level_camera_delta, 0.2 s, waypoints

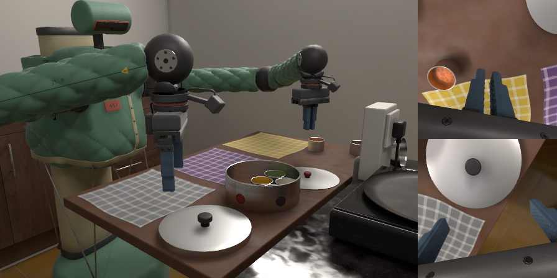R -71 233 627, 0 100 0, -5 0 -100, 110. L 316 259 1099, 0 100 0, -93 0 -36, 9. Base. Camera 1146, 0 26 97, 100 2 0

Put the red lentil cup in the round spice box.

R500500500 L525500538500494500501 B500500500
